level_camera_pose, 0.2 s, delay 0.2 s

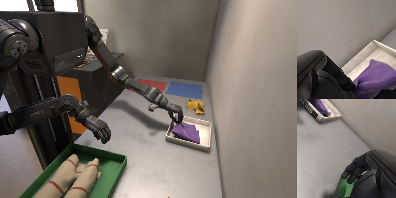R -184 492 548, 14 99 -4, 96 -14 -25, 30, tips 12 18 104, 18 61 105, 4 61 105, -11 61 102, -23 63 91. L 174 516 709, 38 91 -15, -85 41 32, 0, tips 11 -27 105, 17 -39 104, 5 -40 106, -11 -39 103, -23 -40 92. Base. Camera 1383, 1 48 88, 100 -3 0
R454623387514599496596486475030t500500500i500500500m500500500r500500500l500500500 L543629427538591485415541532000t500500500i500500500m500500500r500500500l500500500 B500500500

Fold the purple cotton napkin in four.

R454623387514599496596486475031m500501500 L549614425537592485415540535000t505472488i500513494m500508496r500501500l500499500
